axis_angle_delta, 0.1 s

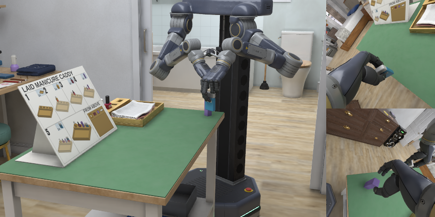R 318 214 111, 1 3 -100, 16 99 3, 45, tips 15 17 124, 24 77 126, 6 77 125, -10 40 66, -22 39 59. L 470 353 137, 0 0 -100, -100 0 0, 11, tips 15 -33 124, 24 -59 125, 7 -59 125, -10 -43 56, -22 -42 51. Base. Camera 1730 1454 556, -65 -71 -27, -74 67 -1

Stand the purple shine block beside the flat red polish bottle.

right position: 0.0 -0.1 -2.2; gripper: 4.6; thumb: 0.0 -0.1 0.0; index: 0.0 0.0 0.0; middle: 0.0 0.0 0.0; little: 0.0 0.0 -0.1
left position: 0.0 0.0 0.0; rotation: -0.47 -0.88 -0.04 0.1; gripper: 0.0; thumb: 0.1 -1.4 -0.4; index: -0.1 0.7 -0.2; middle: -0.1 0.6 -0.2; ring: 0.0 0.0 0.0; little: 0.1 0.0 0.0
base: 0.0 0.0 0.0
